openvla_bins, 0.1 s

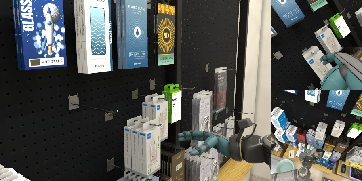R 131 143 666, -98 19 -3, -6 -16 99, 81, tips 13 -22 97, 18 100 98, 3 101 99. Camera 1510, -2 -98 -18

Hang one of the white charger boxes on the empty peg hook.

128 130 135 128 141 129 255 128 128 128 128 128 128 128 128 128
